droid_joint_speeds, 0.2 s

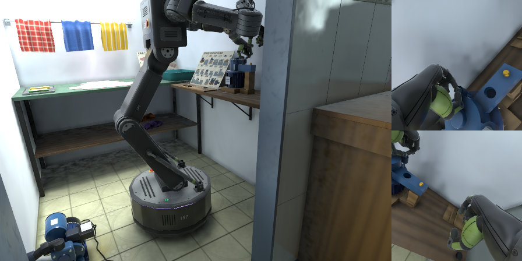R joints 63 50 -53 123 52 -90 52, 473 -185 1036, 0 0 -100, 99 13 0, 23, tips 17 21 106, 17 73 107, 6 44 74, -10 40 66, -21 39 60. L joints 90 30 -99 92 56 -62 65, 582 84 970, 0 1 -100, -99 14 0, 3, tips 18 -34 106, 18 -59 108, 6 -45 63, -10 -42 57, -22 -41 51. Torso joints 457. Base. Camera -329 -1296 1027, 35 88 -32, 93 -38 -3

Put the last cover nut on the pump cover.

[0.02, 0.00, 0.01, -0.01, 0.03, -0.02, -0.01, 0.75, 0.000, 0.000, 0.000, 0.000, 0.000, 0.000, 0.000, 0.000, 0.000, 0.000, 0.000, 0.000, 0.000, 0.000, 0.000, 0.05, -0.52, -0.03, -0.17, -0.24, -1.30, 1.93, 0.91, -0.003, 0.023, 0.007, -0.006, -0.019, -0.003, 0.000, 0.000, 0.000, 0.000, 0.000, 0.000, 0.000, 0.000, 0.000, -0.011, 0.000, 0.000, 0.00]
